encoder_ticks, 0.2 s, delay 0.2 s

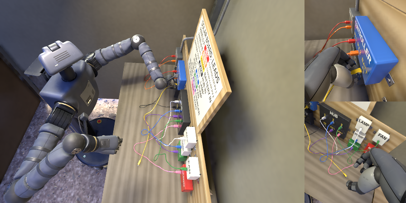R joints 142 84 -101 122 -68 82 -146, 383 -287 363, -6 25 -97, 96 26 0, 24, tips 15 20 125, 15 74 125, 7 43 74, -10 40 66, -21 39 60. L joints 114 25 -124 89 -109 98 -1, 640 269 210, 60 19 -78, 30 -95 0, 0, tips 16 -37 123, 16 -59 124, 6 -45 63, -10 -43 55, -22 -42 51. Torso joints 639. Base. Camera 580 -525 1116, -7 56 -83, 98 19 5
3660,3002,904,3434,1269,2979,384,24,15,20,125,15,74,125,7,43,74,-10,40,66,-21,39,60,3348,2333,635,3058,804,3166,2031,0,16,-37,123,16,-59,124,6,-45,63,-10,-43,55,-22,-42,51,639,0,0,2048

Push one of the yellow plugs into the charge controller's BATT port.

3655,2995,900,3427,1267,2973,382,23,15,20,125,15,73,125,7,43,75,-10,40,66,-21,39,60,3325,2303,640,2986,817,3169,2025,0,19,-67,108,22,-30,109,6,-45,63,-10,-44,56,-22,-42,51,638,0,0,2048
